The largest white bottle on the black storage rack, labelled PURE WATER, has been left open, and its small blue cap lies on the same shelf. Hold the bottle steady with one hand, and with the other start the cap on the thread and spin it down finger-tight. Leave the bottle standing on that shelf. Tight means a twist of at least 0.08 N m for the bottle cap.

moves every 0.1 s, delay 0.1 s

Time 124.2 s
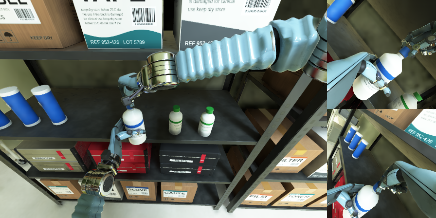C536 R468568354496599512440488579005t517568626i516610627m507569579r491562568l480561559e565507299 L472598354587500549549500413080t516461629i525365628m506364627r488363623l472362606e441619227

R499499499502537500500i502489498r499500496l500500497
R500499498502538500500r499500496l500500497
R500499499502538499500m501499496r499500496l500500497 Lt501492500i499510501m500505501r501502500l501501500
R499499499502536499500
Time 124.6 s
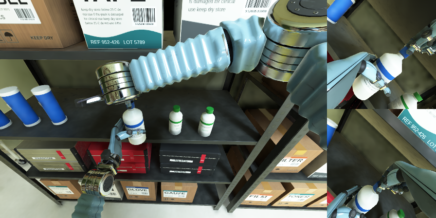C536 R468568354502599515490485598004t517569627i517611628m506568579r491562563l479561555e547507302 L472598354587500549549500413080t516461629i524365628m506364627r488363623l472362606e442619227

R499500498502532499500r500501497l500501497
R500500498502527499500
R501499498501516499500
Rt500508498r499502499
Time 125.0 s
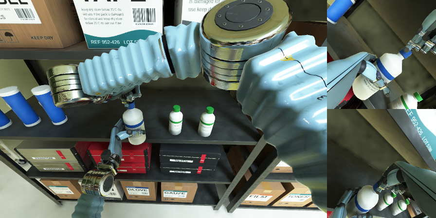C536 R468568354510598515533483593003t517570627i517611628m506568579r491562559l478562552e525509300 L472598354587500549549500413081t516463627i524365628m506364628r489363623l472362606e442619227

R502499499500501500500
hold
Rt500507499i501492499m500499497r500501499
R500499498500499500500t500502500i500497500m500499499r500500499
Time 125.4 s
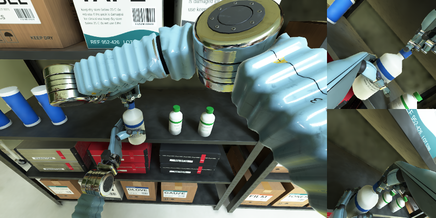C536 R468568354510598515536483592004t517569626i517610627m507569578r490564559l478563551e522510300 L472598354587500549549500413081t516463627i524365628m506364628r489363623l472362606e442619227

R500499498t500499500i500501500m500499500r500499500
R500499498500498500500t500497500i500503500
R500500498500495500500t499495500i500505500
R501500498499487500500t499494501i500506500m500500501r500498504l501498504
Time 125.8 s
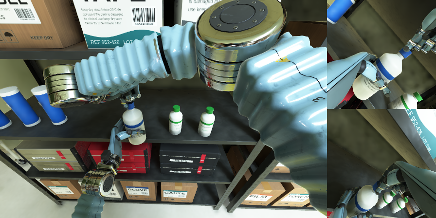C536 R468568353510598515533483593008t518566627i517613628m507568579r490563558l478562551e523510300 L472598354587500549549500413081t516462627i524365628m506364628r489363623l472362606e442619227

R502499499499477500500i500503500r500500508l501499504
R502499500499470500500m500501501r500500506l501499507
R502499499498466500500t499499500m501501501r500500503l501500505
R502499499498463500500r500500503l500501504
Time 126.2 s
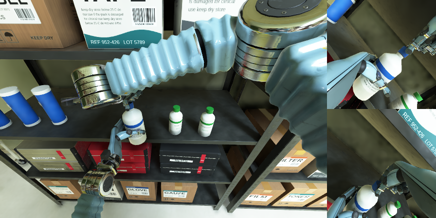C536 R468568354506599516503484599015t518561628i517618628m506568581r491562565l479561556e537507301 L471598354587500549549500413081t516462627i524365628m506364628r489363623l472362606e442619227

R502500499498462500500l501500502
R502500499498462500500r500500503l501500502
R502500500498464500500r500500503
R501499500498468501500l501500502e526494491
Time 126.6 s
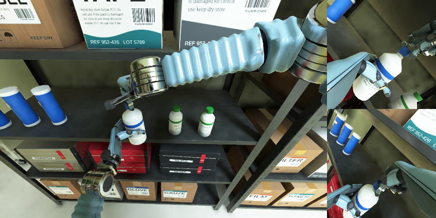C536 R468568353498599513444488582015t518561628i517618628m507568581r491562569l479561561e560507301 L471598354587500549549500413081t516462627i524365628m506364628r489363623l472362606e441619227

R501498500498473501500r500501502
R500497501499484501500
R500497501
hold
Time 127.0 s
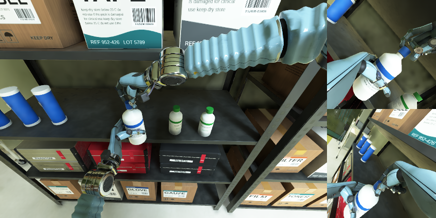C536 R468568353493599510421489560015t518561628i517618628m507568581r491563571l479561563e567503297 L471598354587500549549500413081t516462627i524365628m506364628r489363623l472362606e442619227

hold
R500499500t498504499i499495499
R499499500 Lt501491501i501509500m501504500r500502500l499501500
R499499500501501500500t498504499i500495500
Rt499505500i501501500
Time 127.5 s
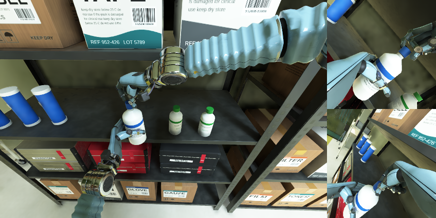C536 R468568354493599509421489560011t517564627i516614627m507569581r491563571l479561563e566503297 L472598354587500549549500413081t516462627i524365628m506364628r489363623l472362606e442619227

R500500499500502500500t499505501
R500500499500505500500t499504500i500502500
R500500498500513500500t499505499
R500500498501523500500t498503500i500497500
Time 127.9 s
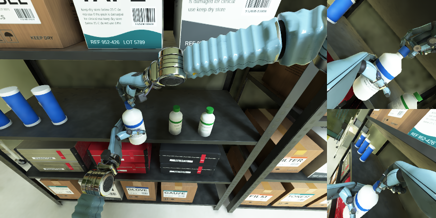C536 R468568354494599510424489564006t518570627i517615627m507569582r491563571l479561563e567505298 L472598354587500549549500413082t516462627i524364628m506364628r489363623l472362606e442619227

R499499499502530500500t499504499i501493499m500499496r499500497l501500497
R499499500502534501500t499506499i501489499r500500496
R499499499503537500500t499507498m500499496r500500496l501500496
R499499499503538500500t499509499i501490499m500499496r500500496l501500496
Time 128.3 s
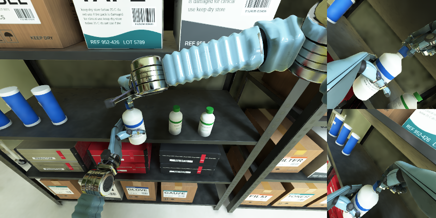C536 R468568354497599513451487586004t518571627i517613627m507569581r491563569l480561561e558507301 L471598354587500549549500413082t516462627i524364628m506364628r489363623l472362606e442619227

R499499499502538500500t499509498r499500496
R500499499502536499500m501499496r499500496l500500497
R500499499502532499500m501499496r500500496l500500497
R500499499501527499500
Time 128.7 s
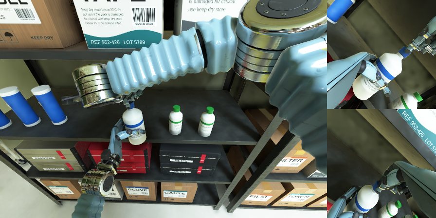C536 R468568354505599516511484598003t517571627i517612627m506568580r491562564l479561556e534507301 L472598354587500549549500413081t516462627i524364628m506364628r489363623l472362606e442619227

R501499498501516499500r500501497l500500497
hold
Rr499501498l500501497
hold
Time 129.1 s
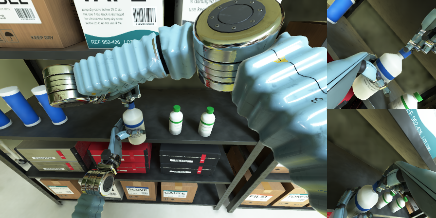C536 R468568354510598515535483592003t517571627i517612627m506568580r491563560l479561553e522510299 L472598354587500549549500413081t516462627i524364628m506364628r489363623l472362606e442619227

Rt499503501i501493499m501499497
Rt500502501i500498500m500500499l500500501
R500499499500499500500t500499498i500501500m500501500r500500501l500499501
R500499498500498500500t499498498i500503500
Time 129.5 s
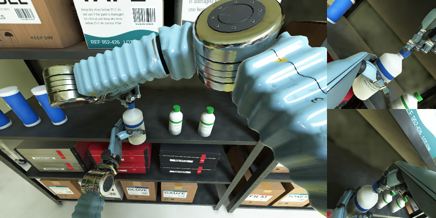C536 R468568354510598515535482592002t518570629i517613628m506566581r490563559l478562552e522510299 L472598354587500549549500413081t516462627i524364628m506364628r489363623l472362606e442619227

R500500498500495500500t499497499i500505500
R501500498499487500500t499493500i500505500r500500505l502498504
R502500499499478500500t499494500i500502500m500500501
R502499500498470500500t499496500r500500504l501500503
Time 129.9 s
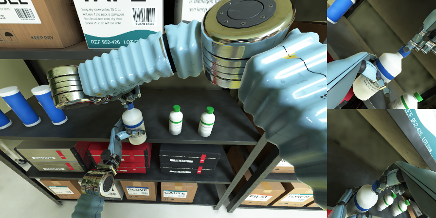C536 R468568353509598515525483595011t518565627i517618628m506568580r491562561l478561554e527508300 L472598354587500549549500413081t516462627i524364628m506364628r489363623l471362606e442619227

R502499499498465500500m501501501r500502505l501501506
R502499499498463500500t499499500r500501505
R502500499498462500500r499501504l501500504
R502500499498462501500r500500503l501500502
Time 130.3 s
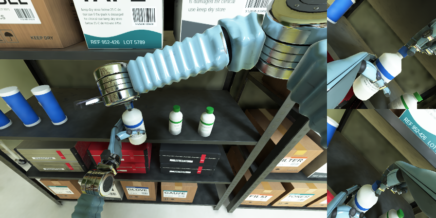C536 R468568353503599516483485597015t517561627i517618628m507569581r491563567l479560560e549506302 L471598354587500549549500413081t516462627i524364628m506364628r489363623l471362606e442619227

R501500499498464501500r500500502 Lt500492501i500510501l501502501
R501499500498468500500
R501498500498473501500
R500497501499484502500r500500501
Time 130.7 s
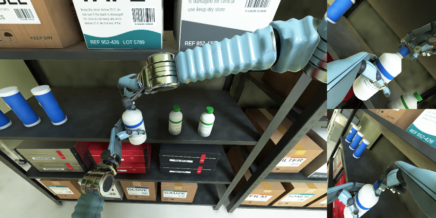C536 R468569353496599511430489571015t517561627i517618628m507569581r491563571l479560563e566507299 L471598354587500549549500413081t515462627i524365628m506364628r489363623l472363606e441619227

R500497501
hold
hold
Rt499505499i500495500
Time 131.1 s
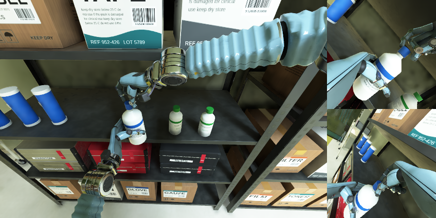C536 R468568353493599509421488560015t517561627i517618628m507569582r491563571l479560563e568505298 L471598354587500549549500413082t515462627i524365628m506364628r489363623l472363606e442619227

R500499500
R499499500501501500500t499505500i500495500
Rt499505502i500501500 Lt502491501m500504500r499502501l500501500
R500500499500502500500t499504500m499500500
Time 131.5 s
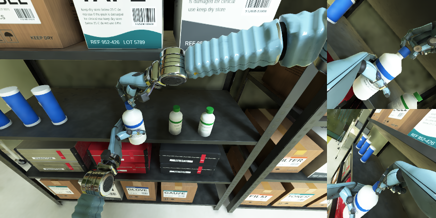C536 R468568354493599510421488561008t518567627i516613628m507569581r491563572l479560563e567505298 L472598354587500549549500413082t515463627i524365628m506364628r489363623l472363606e442619227

R500500499500505500500t498505500i500499500
R500500499500514500500t498503498i500492499m500500498r500500499l501500498
R499500499501523500500t499506498i501488498m501499496r500499496l501500496e488504505
R499500499502529500500t500508497i502485497
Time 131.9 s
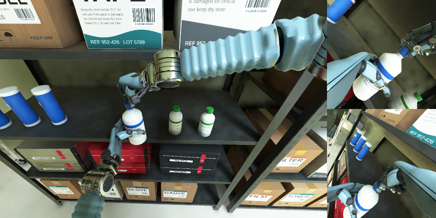C536 R468568354494599511432488572005t517570627i516613627m506569581r491563571l480560562e567507299 L471598354587500549549500413082t515463627i524365628m506364628r488363623l472363606e441619227

R499499499502534500500t500510498i502488498m501499496r499500496l501500496
R500499499502537500500t500511499i501488498r499500496l501500496
R499499498502538500500r500500496
R499499499502538499500m501499496r500500496l500500497
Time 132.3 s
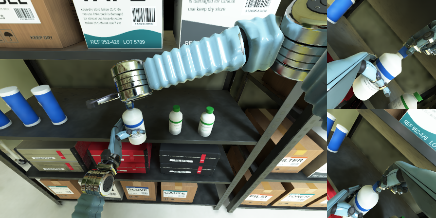C536 R468568354500599515476486596002t518571628i516612627m507567581r491562565l479561557e553507301 L472598354587500549549500413082t516462627i524364628m506364628r488363623l472362606e442619227

R500499499502536499500m501499496r500500496l500500497
R500500499502532499500
R501500499502527499500m501499496r499501497l500501497
R501499498501516500500
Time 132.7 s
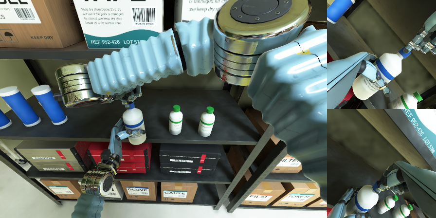C536 R468568354508599515526483595001t517571628i516612627m506565581r491562561l479561553e529508301 L472598354587500548548500413082t516462627i524364628m506364628r488363623l472362606e442619227

R501499499501506500500
Rm501499496r500502498l501501499
R501500499
Rt500509498i501490498m500500501r500500501l500500501
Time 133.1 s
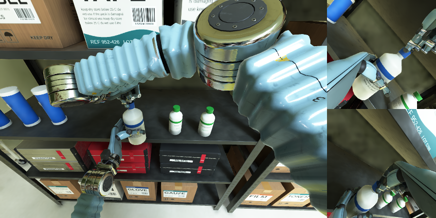C536 R468568354510598515535483592001t517570628i516611627m506565581r491564558l479563551e522509299 L472598354588500548548500412082t516462627i524364628m506364628r488363623l472362606e441619227

Rt500499500i500501500m500501503r500499503l500499502
Rt500495500i500505500m500502504r500499504l500499503
Rt498496500i502504500m500502504r500499504l501499503
Rt494498500i506502500m500501504
Rt490501500i509499500m500501504r500500503l501500502
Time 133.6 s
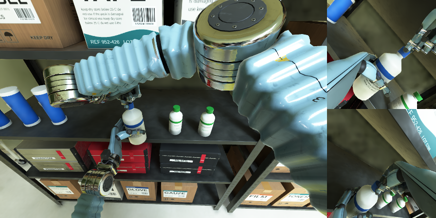C536 R468568354510598515535482592008t517566629i517615627m506566584r491562562l478561555e522509299 L472598354587500549549500413082t516462627i524364628m506364628r488363623l472362606e441619227

R500499499t490502499i509498500m500502504
Rt492503499i504496500m501502505l500500501
Rt496506498i500491499m501503505r500500501l500500501
Rt498510497i497487498r500500502
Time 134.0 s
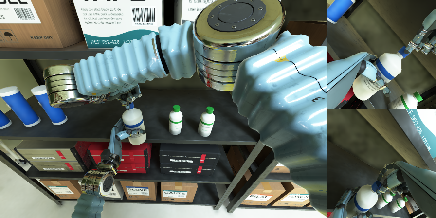C536 R468568354510598515535482592003t513570629i527613627m505565584r491562565l479561557e522509299 L471598354587500549549500413082t516462627i524364628m506364628r488363623l472362606e442619227

Rt501509497i496487498m501503505l501500501
Lr501501500l500502501
Rt502510498i497489498m501502505
Rt502510498i497490498
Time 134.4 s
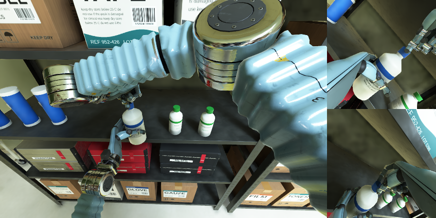C536 R468568354510598515535482592002t514570628i524610627m505567586r491562567l479561558e522509299 L472598354587500549549500413081t516462627i524364628m506364628r488362623l472363606e442619227

Rt503510498i496489498
Rt504510498i496489498m501502505l500500501
Rt505510498i497489498
Ri497489499
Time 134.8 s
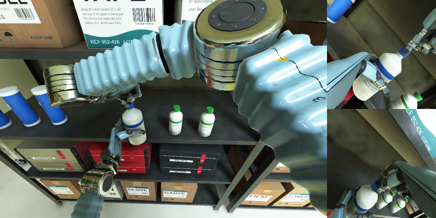C536 R468568354510598515535482592001t516571628i520610627m506567586r491562567l479561558e522509299 L471598354588500548548500412081t516462627i524364628m506364628r488362623l472363606e441619227

Rt504510498
Rt501500500i498502501r500500501
Rt500497500i499505501
Rt501495500i499507501
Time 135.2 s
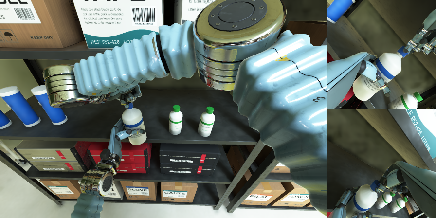C536 R468568354510598515535482592001t519571629i516609627m506568589r491562567l478561559e522509299 L471598354588500548548499412081t517462627i524364628m506364628r488362623l471363606e441619227

Rt499496500i500505500
Rt495498500i504502500
Rt490500499i508500499m500501501
Rt488502499i510498500
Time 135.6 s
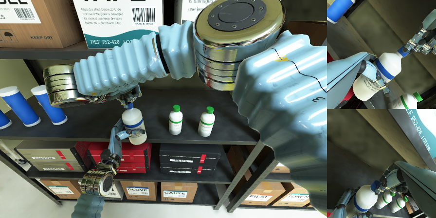C536 R468568354510598515535482592010t519566629i516616627m506569590r491562568l478561559e522509299 L471598354587500549549500413081t516462627i524364628m506364628r489362623l471363606e442619227

Rt490504499i507497500
Rt494507498i502493499
Rt497510497i498488498
Rt498511497i497486498
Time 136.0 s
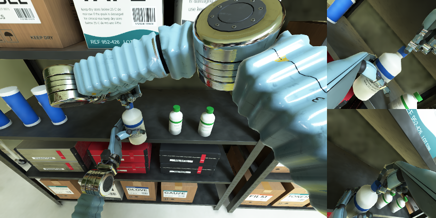C536 R468568354510598515535482592005t514569629i526613627m505569590r491562568l478561559e522509299 L472598354587500549549500413081t516462627i524364628m506364628r489362623l471363606e442619227

Rt501510497i497489498
hold
Rt501510497i497490498
Rt502511498
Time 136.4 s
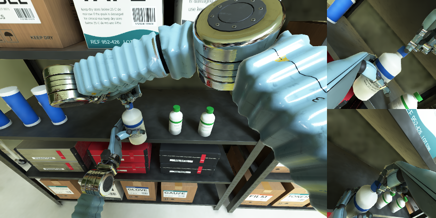C536 R468568354510598515535482592004t515570628i524609626m506571590r491562568l478561559e522509299 L471598354587500549549500413081t516462627i524364628m506363628r489362623l471363606e442619227

Ri497491498
Rt503511498i497491499
Rt504511498i497490499
Ri497490499
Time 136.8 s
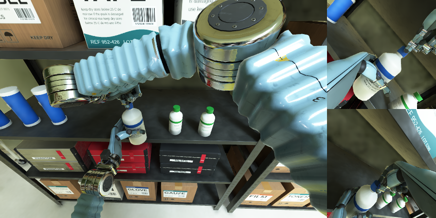C536 R468568354510598515535482592002t516571629i520609626m506570590r491562568l478561559e522509299 L471598354587500548548499413081t516462627i524364628m506364628r489362623l471363606e441619227

Rt503510497 Lt499492501i501511501l502501500
Rt500508498i500494499
Rt499500499i499502500
Rt499495500i498508501
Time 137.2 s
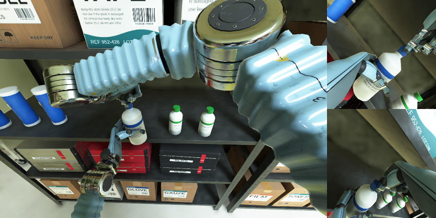C536 R468568354510598515535482592000t519572628i517607626m506570590r491562568l478561559e522509299 L471598354587500548548499413081t516462627i524364628m506363628r489362623l472363606e441619227

Rt500495500i499508501
hold
Rt499498500
hold
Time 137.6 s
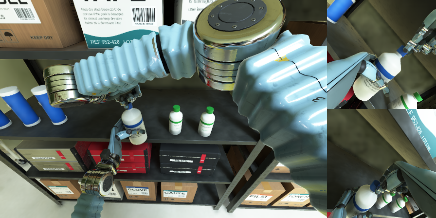C536 R468568354510598515535482592010t518566629i516615627m506569591r491562568l478561559e522509299 L471598354587500549549499413081t515462627i524364628m506363628r489362623l473363606e442619227

Rt500501500
Rt499500500i500499500m500499497r500500501 Ll499502501
Rt498500498i500498500m501499495r499500503l501500502
hold
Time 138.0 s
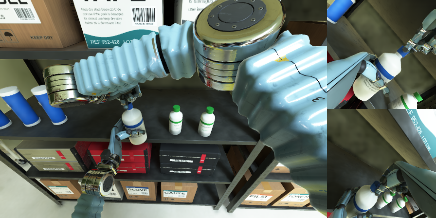C536 R468568354510598515535482592013t518564629i516616627m506570590r491562568l478561559e522509299 L472598354587500549549500413081t515462627i525364628m506363628r489362623l472363606e442619227

Rt499494499i501505500r500501502l501500502
Rt499483500i500518500m500498497r500501501l501500502
Rt499478500i500526500
Rt499481499i500519500m500499497
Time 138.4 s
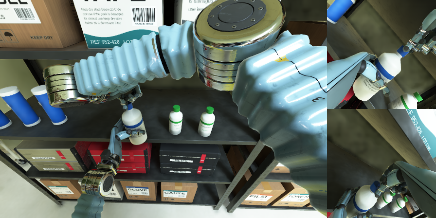C536 R468568354510598515535482592024t517556628i516623628m507570587r491563571l479561562e522509299 L471598354587500549549500413081t515462627i525364628m506363628r489362623l472363606e442619227

R501496499m500499497
R501487499m500500496
R503481495t500498500 L502498501
R510481483 L506497508500500501500t502492501r499501500
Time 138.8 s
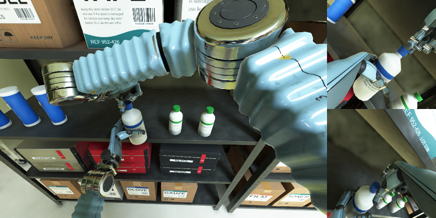C536 R468567354510598515535482592050t516538627i516641628m507568584r491563572l479561562e523508299 L472598354587500549549500413081t515462627i525364628m506363628r489362623l472363606e442619227

R517485473e515477494 L511497517500500502500
R520489469e515473491 L516496526500500503500
R519493470e512475490 L519496531500500504500
R515496476e507478489 L521496534501500504500
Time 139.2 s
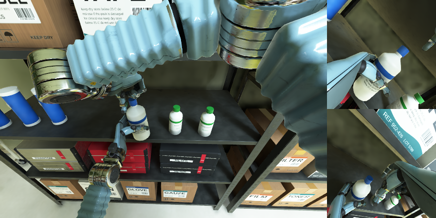C536 R473559346509598516535482592052t516537627i516641628m507569581r491563572l479561562e528499296 L475598360587501549549501413081t515462627i525364628m506363628r488362623l472363606e446620235

R510497484e504485492 L521496534500500504500
R505498492 L518496530500499503500
L515497523500499503500
L510501514
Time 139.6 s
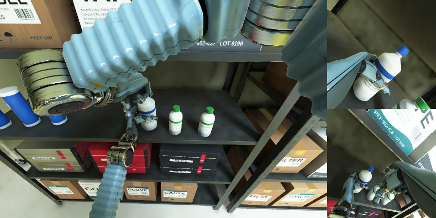C536 R478558337509598516535482592052t516537627i516641628m507569581r491563572l479561562e531492293 L484597375587506548548504412082t515462627i525364628m506363628r488362623l472363606e453619250

L504504507
L501506502
L500503499
hold
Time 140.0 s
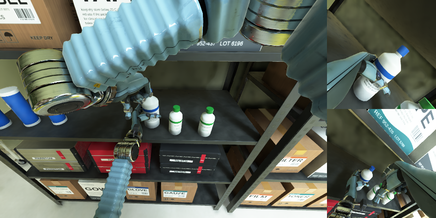C536 R478558337510598515535482592052t516537627i516641628m507569581r491563572l479561562e531492293 L487600381587507549549505413082t516462627i525364628m506363628r488362623l472363606e455618254

L500500499
hold
hold
L500498499
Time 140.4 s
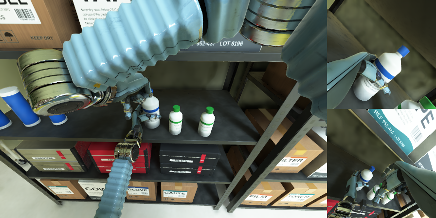C536 R478558337510598515535482592052t516537627i516641628m507569581r491563572l479561562e531492293 L487600381587507549549505413082t516462627i525364628m506363628r488362623l472363606e455618254

hold
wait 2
Rt500496501i500506500 L499500499t500494501i500508501m500503500r501501500
Rt500488500i500514500 L499501499t500498501i500503501m500501500r500501500l500501500
Rt500488499 L499501499500499500500t500501500i500499500m500499500r500499500l500499500
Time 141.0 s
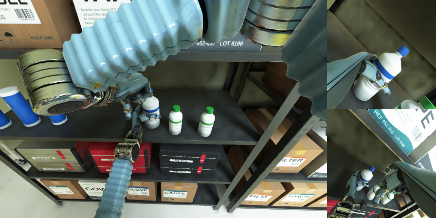C536 R478558337510598515535482592054t516536627i516643628m507569581r491563572l479561562e531492293 L487600381587507549549505413082t516462627i525364628m506363628r488362623l472363606e456618253

Rt500490498 Lt500503499i500497500m500497500r499496500l500496500
L498500498t500504501i500495500m500495500r500495500l500498501e495501499
Rt500498499 L497500496t500514498i500485499m500485498r500488500l500485498e489501498
L491500491500501500500t500515498i500484499m500484499l499483495e485502493
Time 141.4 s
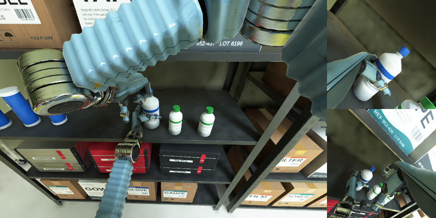C536 R478558337510598515535482592072t516523627i516655627m507569581r491563572l479561562e531493293 L487600381587507550549505413089t516466627i525360628m506360628r488359623l472360606e455618253

L485499485t500510498r501490499l500491498e481503487
R500500499 L476497476t500503500m501497500r501494499l501500501e475503478
L469494469
L467491468l500499499
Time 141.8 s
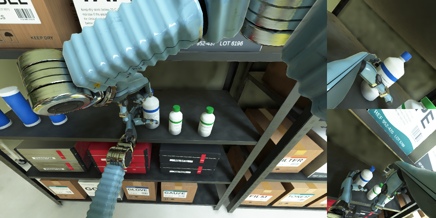C536 R478558337510598515535482592072t516523626i516656627m507569581r491563572l479561562e531492293 L480600374587507549549505413108t516479626i525345628m506345627r489346623l472345604e447619247

L470490470t500499500
L477490476l500499499
L485493483
L492496492l500501501
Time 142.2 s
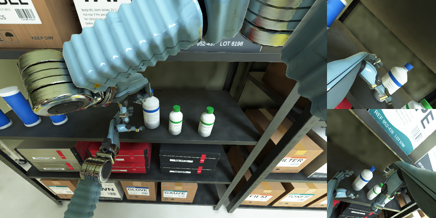C536 R478558337510598515535482592072t516523626i516656627m507569581r491563572l479561562e531493294 L467596362587507549549505413108t516478626i525344628m507345627r489344622l472345603e435618236

hold
hold
Ll500499500
hold
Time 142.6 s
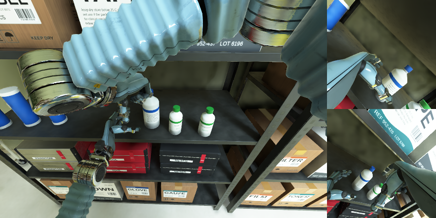C536 R478558337510598515535482592072t516523626i516656627m507569581r491563572l479561562e531493293 L465595359587507549549505413108t516477626i525344628m507345627r489344622l472345604e433618234

hold
hold
hold
L500500499
hold
